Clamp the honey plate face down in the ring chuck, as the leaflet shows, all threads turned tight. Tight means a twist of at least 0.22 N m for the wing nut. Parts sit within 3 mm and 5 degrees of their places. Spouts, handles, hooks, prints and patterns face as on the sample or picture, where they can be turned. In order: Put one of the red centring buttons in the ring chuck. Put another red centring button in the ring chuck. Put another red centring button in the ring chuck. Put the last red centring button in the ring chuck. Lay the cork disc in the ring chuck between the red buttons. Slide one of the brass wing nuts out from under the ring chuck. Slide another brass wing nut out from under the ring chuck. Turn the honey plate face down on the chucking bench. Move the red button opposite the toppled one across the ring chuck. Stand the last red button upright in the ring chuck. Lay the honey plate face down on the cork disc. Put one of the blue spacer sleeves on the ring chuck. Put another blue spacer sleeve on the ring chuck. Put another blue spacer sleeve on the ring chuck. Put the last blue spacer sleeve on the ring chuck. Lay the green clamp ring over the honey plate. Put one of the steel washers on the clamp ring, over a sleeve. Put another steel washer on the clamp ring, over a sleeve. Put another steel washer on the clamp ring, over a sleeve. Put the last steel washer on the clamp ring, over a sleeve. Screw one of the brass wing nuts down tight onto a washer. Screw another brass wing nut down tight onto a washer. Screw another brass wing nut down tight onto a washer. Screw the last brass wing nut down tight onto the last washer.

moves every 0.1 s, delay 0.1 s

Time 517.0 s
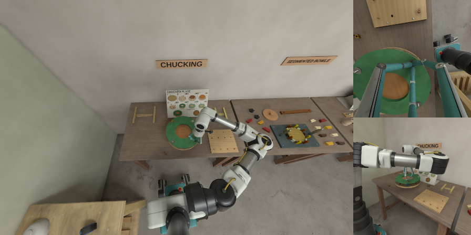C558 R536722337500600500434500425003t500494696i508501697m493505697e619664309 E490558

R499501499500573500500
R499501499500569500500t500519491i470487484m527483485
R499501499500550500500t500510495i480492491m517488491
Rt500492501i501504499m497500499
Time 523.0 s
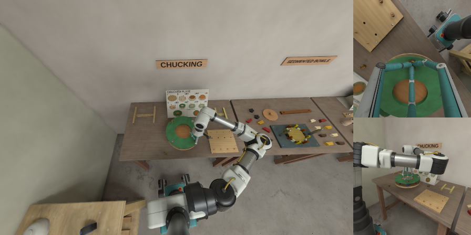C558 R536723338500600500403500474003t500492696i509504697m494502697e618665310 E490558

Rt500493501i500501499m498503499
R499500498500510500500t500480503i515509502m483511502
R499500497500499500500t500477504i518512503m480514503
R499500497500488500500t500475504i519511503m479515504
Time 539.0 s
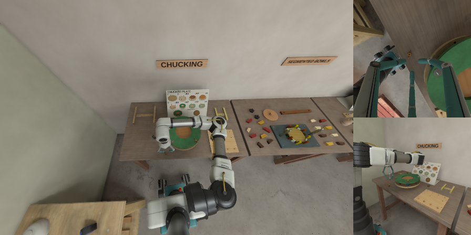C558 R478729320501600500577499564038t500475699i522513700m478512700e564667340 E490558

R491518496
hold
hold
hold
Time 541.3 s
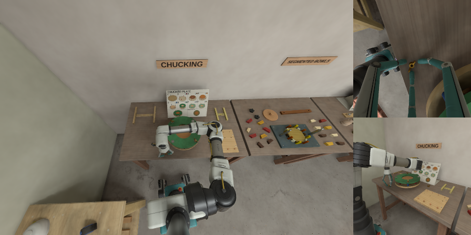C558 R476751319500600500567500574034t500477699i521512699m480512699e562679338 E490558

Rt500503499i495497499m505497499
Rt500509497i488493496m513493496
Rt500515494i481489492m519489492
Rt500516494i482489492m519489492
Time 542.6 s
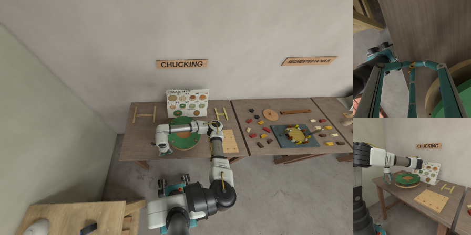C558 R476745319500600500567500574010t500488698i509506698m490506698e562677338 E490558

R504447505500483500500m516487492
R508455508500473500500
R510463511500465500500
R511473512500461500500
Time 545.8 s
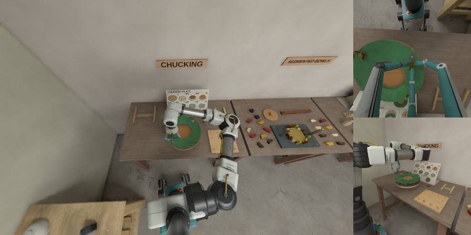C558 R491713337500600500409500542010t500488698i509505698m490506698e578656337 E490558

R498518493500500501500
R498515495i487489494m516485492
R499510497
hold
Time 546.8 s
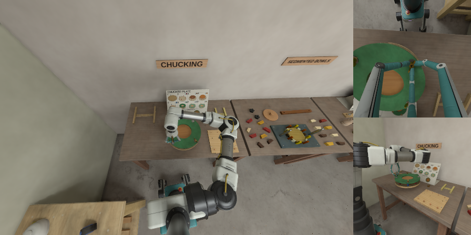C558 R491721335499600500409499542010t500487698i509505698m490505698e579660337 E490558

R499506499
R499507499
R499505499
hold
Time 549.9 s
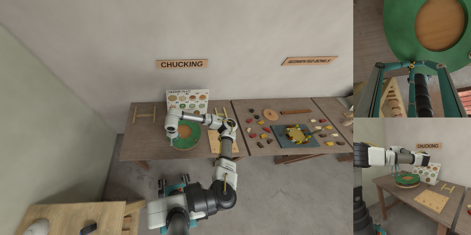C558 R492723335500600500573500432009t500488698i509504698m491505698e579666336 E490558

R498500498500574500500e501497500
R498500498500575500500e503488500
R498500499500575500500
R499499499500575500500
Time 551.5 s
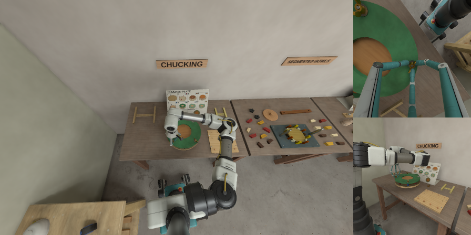C558 R491724335500600500409500458023t500481698i514508698m485508698e579665336 E490558

R499499499501433500500t500493501m492505501
R499499499501429500500i503502500
R499499499501427500500t500499500i498499500m502500500
R499499498500427499500t500499500m501500500
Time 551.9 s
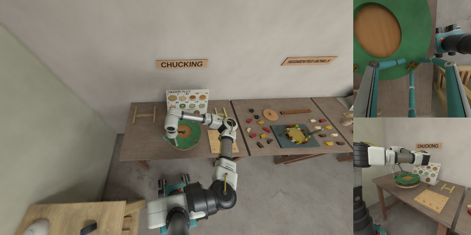C558 R491724336500600501457500410048t500472699i528516699m473515699e579665336 E490558

R499499498500427499500
R499499498500427499500e502494500
R499499499500427500500
R499499499500427500500
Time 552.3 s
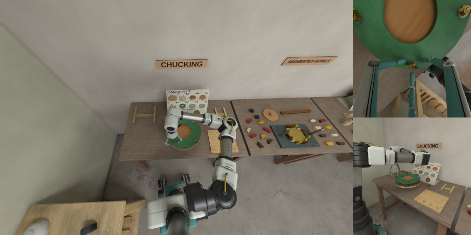C558 R491724335500600500534500406046t500471699i526515699m474515699e579664336 E490558

R499499499500427500500
R499499499500427500500
R499499499500427500500
R499499499500427500500
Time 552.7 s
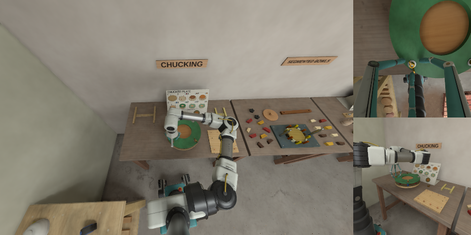C558 R491724335500600500591500458046t500471699i526515699m474515699e579662336 E490558

R499499499501427500500
R499499499501427500500
R499499499501427500500
R499499498500427499500
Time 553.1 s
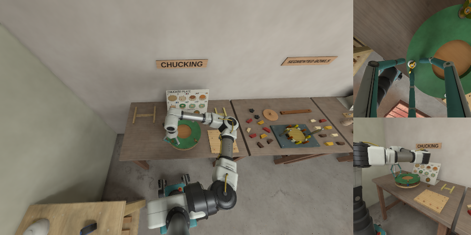C558 R491724335500600501594500535046t500471699i526515699m474515699e579662336 E490558

R499499499500427499500e503495500
R499498499500430499500t500503500i498499500m502499500
R499496499500442500500t500509500i493496500m507496500
R500494499500458500500t500512500i490494500m510494500
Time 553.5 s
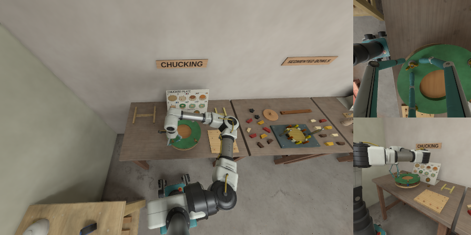C558 R491723335500600501542499591044t500472699i525515699m475514699e579661336 E490558

R500495498500475500500t500512500i491494500m510495500
Rt500505500i490494500m510495500
Rt500505500i496498500m504498500
R499499499t500500501i496498500m504498500
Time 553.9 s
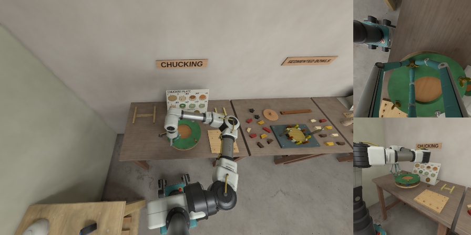C558 R491722335500600501514499599018t500485699i513507699m487508699e579660336 E490558

Rt500506498i494497498m505497498
Rt500512495i485492494m514492494
R499499499500505500500i485492494m514492494
R500499499500524500500t500512496i483492493m517490493
R500499499500545500500t500515494i479490491m522487490
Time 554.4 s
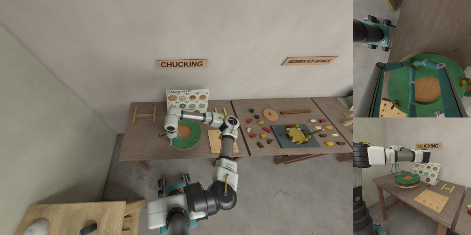C558 R491722335500600501515500599010t500489698i510505698m490506698e579660336 E490558

R500499499500562500500t500516493i477489489m523486488
R499500499500569500500t500514495i477493490m520487490
R499501499500572500500i480494492m516489492
R499501499500572500500t500512496i479493491m518488492
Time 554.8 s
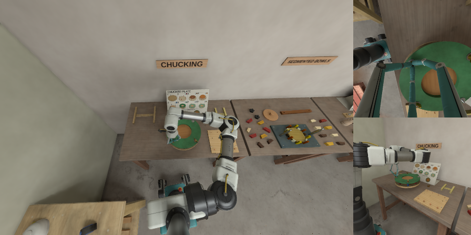C558 R491722335500600500564500577004t500493696i510501697m494505697e579660337 E490558

R499501499500573500500t500513495i478492490m519488490
R499501499500573500500t500514494i477491489m521487489e502501499
R499501499500573500500t500515494i475490489m522486489
R499501499500573500500t500516493i474490488m523486488
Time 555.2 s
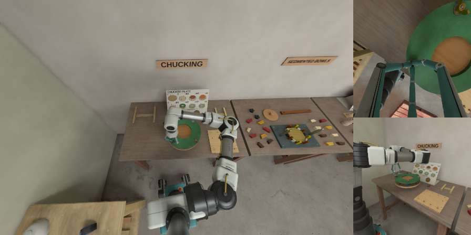C558 R491722335500600500600500509004t500493696i509501697m493505697e579661337 E490558

R499501499500573500500t500517493i473489487m524485487
R499501499501573500500t500518492i472488486m526484486
R499501499501573500500t500519491i471487485m527484485
R499501499501572500500
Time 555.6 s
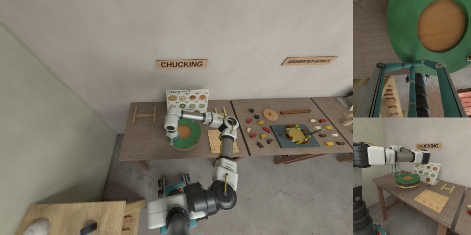C558 R491722335500600500577500436004t500493696i509501697m493505697e579662337 E490558

R499501500500572500500
R499501500500573500500t500521491i469487484m528482484e503502499
R500501500500573501500i468486483m529482483
R500501500500573500500
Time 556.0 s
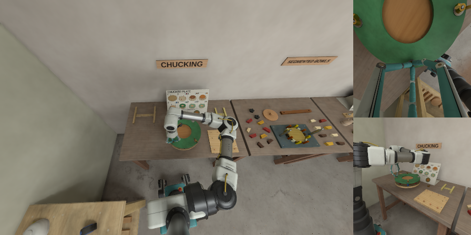C558 R491722335500600500509500400004t500493696i510501697m494505697e578663337 E490558

R500501499500573500500
R500501499500573500500
R500501499501573500500
R500501499501568500500t500520491i469487484m528482484
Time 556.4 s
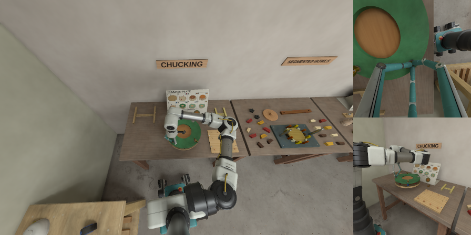C558 R491722336500600500436500423004t500493696i510501697m494506697e579663337 E490558

R500501499500548500500t500509496i480493491m516489491
R500501499500526500500t500490501i501505499m496501499
R500501499500508500500t500478503i515513502m482508502
R499501499500497500500t500475504i518515503m479510503
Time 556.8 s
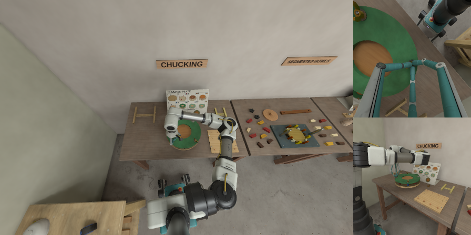C558 R491722336500600500404500472004t500493695i510501697m493506697e579664337 E490558

R498500499500486500500i519517504m480510504
R498499498500475500500t500496501m494504501
R499499498500458500500t500501500i501501500m501500500
R499499499500444500500t500502500i497497499e502495500
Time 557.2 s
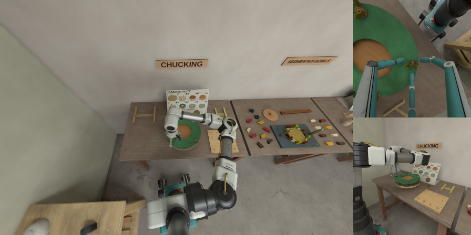C558 R491723335500600500407500462053t500469699i529518700m472516700e578664336 E490558

R499499499500434499500i496496499
R499499499501429499500
R499498499501427500500
R499499499500427500500
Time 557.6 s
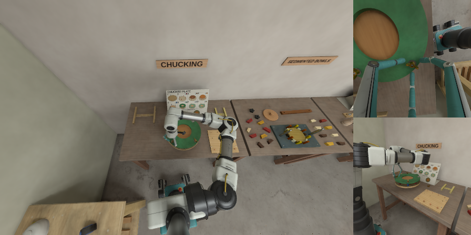C558 R491722335500600500449500414047t500471699i526515699m475515700e578663336 E490558

R500499499500427500500
R499499499500427499500
R499499499500427500500
R499499498500427500500
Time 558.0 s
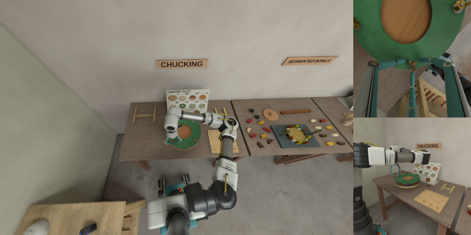C558 R491722335500600500525500403046t500471699i526515699m475515700e579662336 E490558

R499499499500427500500e503496499
R500499499501427500500
R499499499501427500500
R499499498500427500500
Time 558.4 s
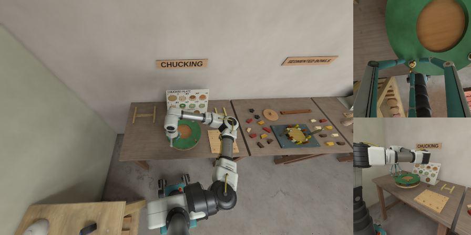C558 R491722335500600500586500450046t500471699i526515699m475515700e579661336 E490558

R499499499500427499500
R499499499500427499500
R499499499500427500500
R499499499500427500500
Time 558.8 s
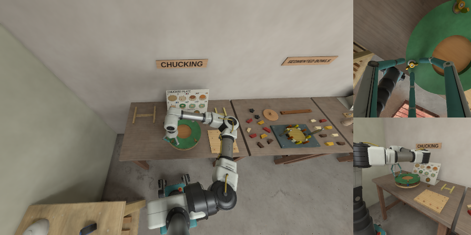C558 R491722335500600500597500526046t500471699i526515699m475515700e579661336 E490558

R499499499500427500500
R499499499500430500500t500503500i497499500m503498500e503496499
R499499498500442500500t500508500i493496500m508495500
R499499498500458500500t500512500i490494500m510494500
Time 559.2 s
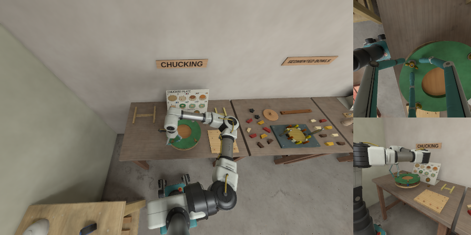C558 R491722335500600500550500587045t500471699i526515699m475515700e579660336 E490558

R500499498500475500500t500512500i490494500m510494500
Rt500498500i490494500m504497500
Ri496498500m504497500
Ri496498500m504498500
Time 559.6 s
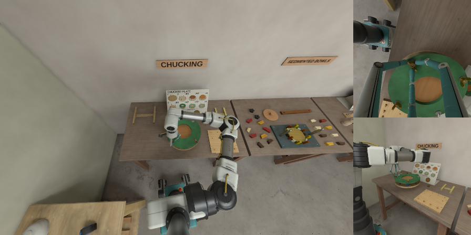C558 R491722335500600500514500599022t500480700i514508699m486508700e579660337 E490558

Rt500513497i492496496m510494496
Rt500525493i479488490m521488490
Rt500533488i468482482m532481482
R498499498500514500500t500527489i467481482m533482482
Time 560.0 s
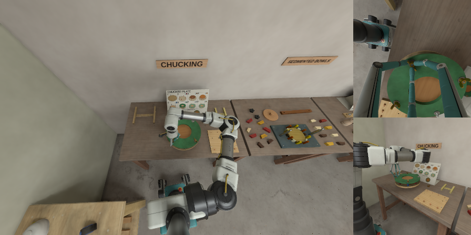C558 R491722335500600500514500599011t500486698i510506698m491505698e579660336 E490558

R498499498500535500500t500520492i472482485m529486485
R498501498500555500500t500519493i471482485m529486485
R498501498500566500500t500520492i470482484m530485484
R498501498500571500500
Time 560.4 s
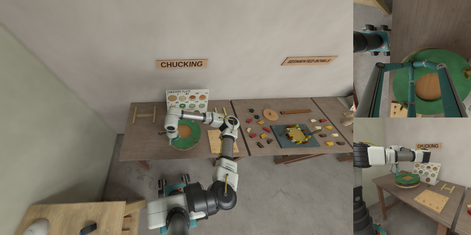C558 R491722335500600501540500592004t500492696i508505697m494502697e579660337 E490558

R497501499500573500500
R497501499500574501500
R498501499500574501500
R498501499500574501500e504501498
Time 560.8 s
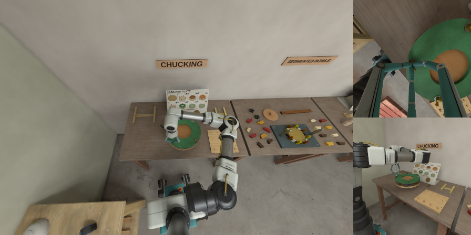C558 R491722335500600500592500539003t500492696i508505697m493502697e578661337 E490558

R498501500500573500500
R498501500500573500500
R498501500500573500500
R498501500500574500500
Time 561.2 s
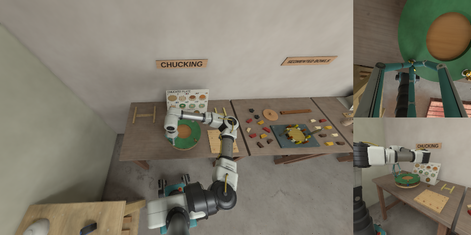C558 R491722335500600500593500462003t500492696i508505697m493502697e578661337 E490558

R499501500500574500500
R499501500501574500500
R499501500501574500500
R500501500501574500500
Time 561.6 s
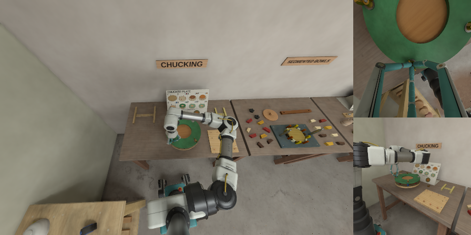C558 R491722335500600500538500408003t500492696i508505697m494502697e578662337 E490558

R500501500500574500500
R500501500500574501500e505502498
R500501500500574500500
R501501499500574500500
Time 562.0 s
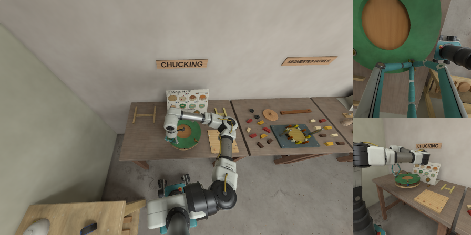C558 R491722335500600500462500408003t500492696i508505697m494502697e578663337 E490558

R501501499500573500500
R501501499500559500500t500515493i475485486m524488487
R501501498500537500500t500500499i492495496m506498496
R501501498500516500500t500484503i511506502m487509502
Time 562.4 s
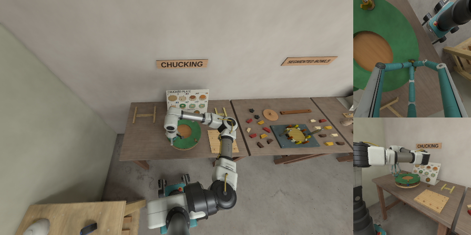C558 R491722336500600500408500460003t500492696i508505697m494502697e578664337 E490558

R501501498500503500500t500479504i517510503m481513503
R501500498500492500500t500475505i521512504m477515505
R500500498500482500500t500487502i512507502m488508502
R499499499500467500500t500498500i503501500m497502500
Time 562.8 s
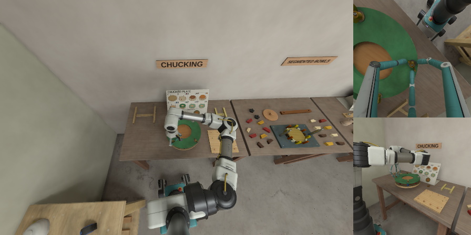C558 R491723336500600500404500471042t500472699i523514700m477513699e579664336 E490558

R498499499500451499500
R499499499501438499500t500503500m502499500
R499499498501431500500
R499499498500428500500t500501500i499500500
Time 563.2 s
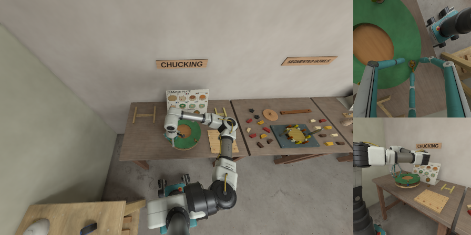C558 R491723336500600500426500432048t500470700i526515700m474515699e578664337 E490558

R499499499500427500500
R499499499500427499500e503495500
R499499499500427500500
R499499499501427500500
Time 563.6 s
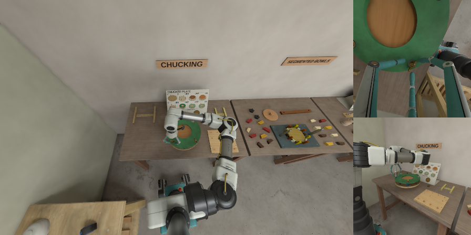C558 R491723335500600500496500400046t500471700i526515700m474515700e578663337 E490558

R499499499500427500500
R499499499501427500500
R499499499500427499500
R499499499500427499500
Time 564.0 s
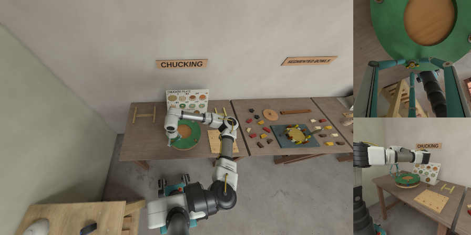C558 R491723335500600500568500427046t500471700i526515700m474515700e579662337 E490558

R500499499500427499500
R499499499500427500500
R499499498500427500500
R499499498500427500500e504496499
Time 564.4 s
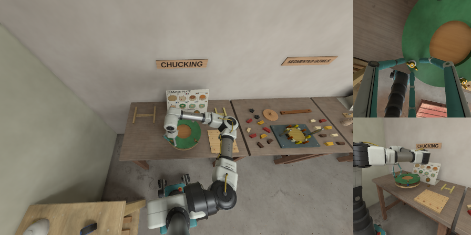C558 R491723335500600500600500497046t500471700i526515700m475515700e578662337 E490558

R499499499500427500500
R499499499500427500500
R499499499500427500500t500501500m501499500
R500499499500435500500t500506500i495497500m506496500
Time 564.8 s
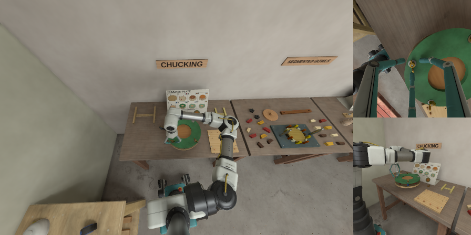C558 R491723335500600500573500569046t500471700i526515700m475515700e579660337 E490558

R499499499500449500500t500512500i490494500m510494500
R499499499500467500500t500512500i489494500m511494500
Rt500512500i489494500m510494500
Rt500505499i494496498m507496498
